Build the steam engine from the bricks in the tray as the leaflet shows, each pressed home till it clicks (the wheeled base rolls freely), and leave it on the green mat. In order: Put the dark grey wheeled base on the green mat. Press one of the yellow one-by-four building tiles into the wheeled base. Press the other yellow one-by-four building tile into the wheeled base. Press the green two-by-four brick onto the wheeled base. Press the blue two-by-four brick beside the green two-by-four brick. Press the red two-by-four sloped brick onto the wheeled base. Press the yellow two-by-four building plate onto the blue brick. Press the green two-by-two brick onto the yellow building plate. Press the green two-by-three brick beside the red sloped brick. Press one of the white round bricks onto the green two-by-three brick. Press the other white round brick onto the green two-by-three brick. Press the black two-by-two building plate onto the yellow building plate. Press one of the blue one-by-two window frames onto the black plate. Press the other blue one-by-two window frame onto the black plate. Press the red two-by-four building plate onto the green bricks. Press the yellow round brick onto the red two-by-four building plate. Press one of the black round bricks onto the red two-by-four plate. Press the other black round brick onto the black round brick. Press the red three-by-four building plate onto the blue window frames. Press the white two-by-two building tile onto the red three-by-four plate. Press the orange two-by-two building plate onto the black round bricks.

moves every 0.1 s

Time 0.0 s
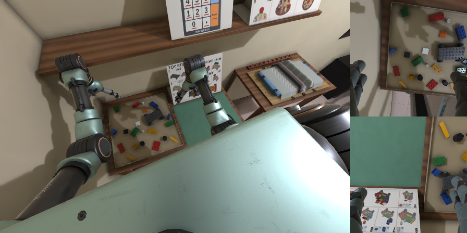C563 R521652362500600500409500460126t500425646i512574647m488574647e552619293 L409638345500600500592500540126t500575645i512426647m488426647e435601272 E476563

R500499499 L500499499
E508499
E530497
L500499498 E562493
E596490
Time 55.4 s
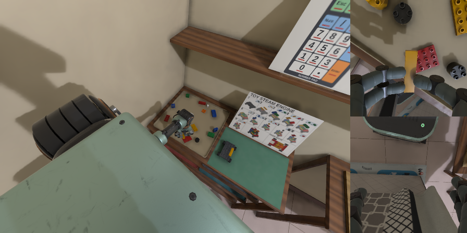C556 R569746186500600500548500587126t500425646i512574647m488574647e536619163 L515703351500600500600500502010t500515629i512488630m488488630e464625294 E544556

hold
hold
L500499500
B500501496
B501502485
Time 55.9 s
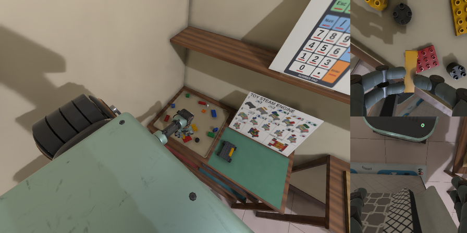C556 R570746186500600500548500587126t500425646i512574647m488574647e536619163 L515703351500600500600500502010t500515629i512488630m488488630e464625294 E544556

B503504471
B505506457
B506508445
B507509436
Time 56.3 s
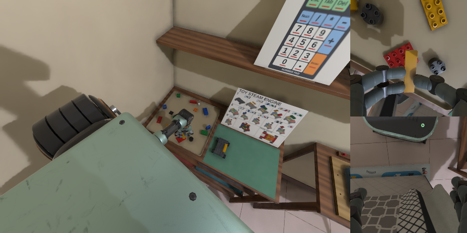C556 R570746186500600500548500587126t500425646i512574647m488574647e536619163 L515703351500600500600500501010t500515629i512488630m488488630e464625294 E544556

B508510428
B508511424
B508511419
B508511421
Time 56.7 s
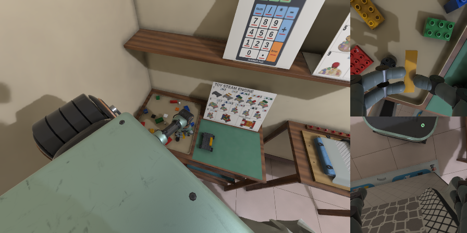C556 R570746186500600500548500587126t500425646i512574647m488574647e536619163 L515703351500600500600500501010t500515629i512488630m488488630e464625294 E544556

B508511422
B508510429
B507509438
B505507447
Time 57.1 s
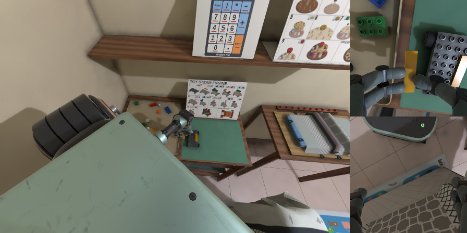C556 R570746186500600500548500587126t500425646i512574647m488574647e536619163 L515703351500600500600500501010t500515629i512488630m488488630e464625294 E544556

B504506460
B503503474
B501502489
hold
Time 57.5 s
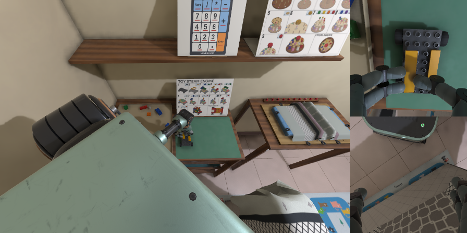C556 R570746186500600500548500587126t500425646i512574647m488574647e536619163 L515703351500600499600500501010t500515629i512488630m488488630e464625294 E544556

hold
hold
hold
hold
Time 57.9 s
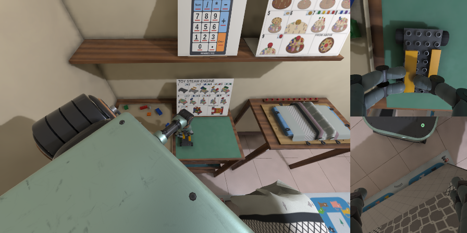C556 R570746186500600500548500587126t500425646i512574647m488574647e536619163 L515703351500600500600500501010t500515629i512488630m488488630e464625294 E544556

L498506499501500500500
L496511497
L496513496501500500500
L498511498
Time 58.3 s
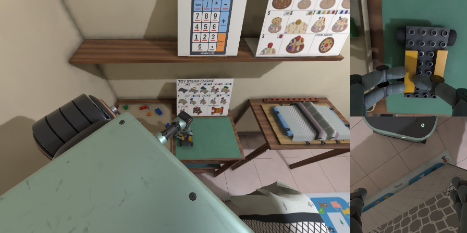C556 R570746186500600500548500587126t500425646i512574647m488574647e536619163 L514707351500600501600500501010t500515629i512488630m488488630e464625293 E544556

hold
L500502500
hold
hold
L499500499
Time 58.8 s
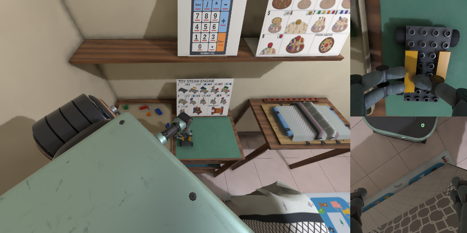C556 R570746186500600500548500587126t500425646i512574647m488574647e536619163 L514708351500600501600500501010t500515629i512488630m488488630e464625293 E544556

L499502499501500500500
L499504499
L500504499
L500503500
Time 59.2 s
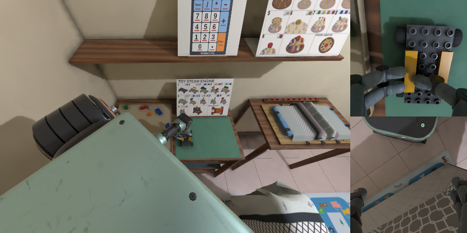C556 R570746186500600500548500587126t500425646i512574647m488574647e536619163 L514710351500600502600500501010t500515629i512488630m488488630e465625293 E544556

L500503500
L499504500
L499505499
L499506499
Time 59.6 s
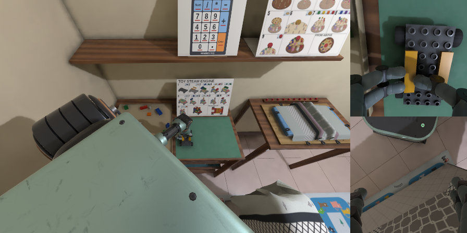C556 R570746186500600500548500587126t500425646i512574647m488574647e536619163 L514711351500600502600500502010t500515629i512488630m488488630e465625294 E544556

L499507499t500492496m500504499
L499508499
L499508499
L498508498t500493498m500506498
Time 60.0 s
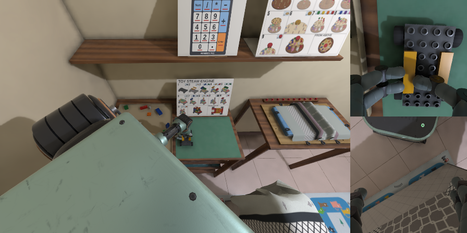C556 R570746187500600500548500587126t500425646i512574647m488574647e536619164 L515711352501600502600499502010t500514627i512487630m488487631e465625295 E544556

hold
Lm500507497
hold
hold
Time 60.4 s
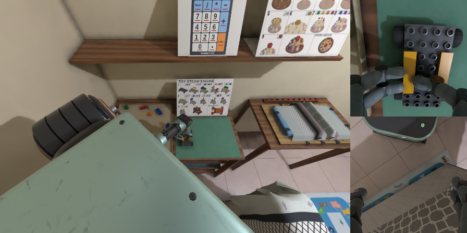C556 R570746187500600500548500587126t500425646i512574647m488574647e537619164 L515711352501600502600499502010t500514627i512487630m488487630e465625295 E544556

L499503499t500495499i500506498m500505498
L499500500500500500500t500498499i500502499m500502499
L500500500t500501499i500499500m500499500
L500500500t500502499i500498500m500498500
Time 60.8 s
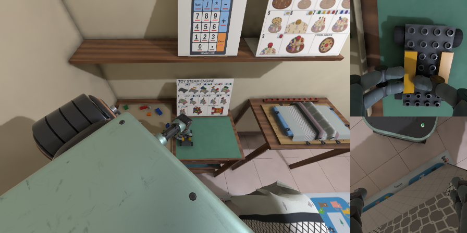C556 R570746186500600500548500587126t500425646i512574647m488574647e536619163 L515711351501600502600499502012t500515627i512486630m488486630e464625293 E544556

Lt500503500i500496500m500496500
Lt500503500
L500499499t500503500
hold
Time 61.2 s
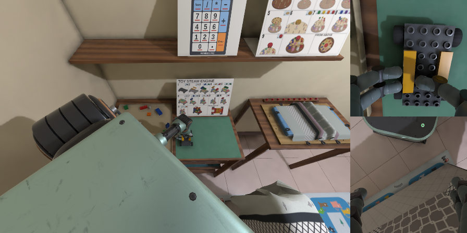C556 R569746186500600500548500587126t500425646i512574647m488574647e536619163 L515711351501600502600499502018t500518627i512483630m488483631e465625294 E544556

L499498500t500501501i500499500m500498500
L499498500t500500502i500499500
L499494500t500500502i500499500m500499500
L499490501499500500500
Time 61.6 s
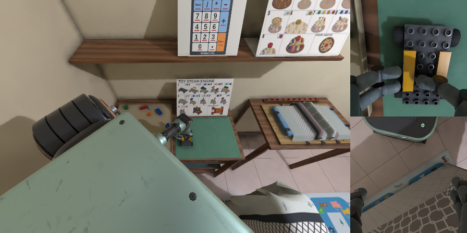C556 R570746186500600500548500587126t500425646i512574647m488574647e536619163 L515710351501600502600499502020t500519629i512482630m488482631e464625293 E544556

L499491504498499501500
L500495507498499501500
L500498506
hold
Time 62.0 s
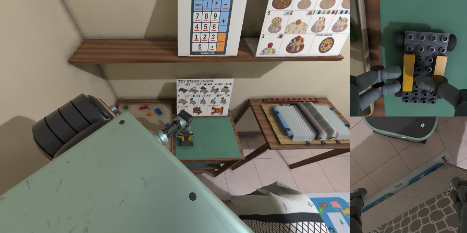C556 R570746186500600500548500587126t500425646i512574647m488574647e536619163 L515708353500600500600500502020t500519629i512482631m488482631e465625296 E544556

hold
hold
Lt500496500i500504500m500504500
L499500499t500495500i500505500m500505500
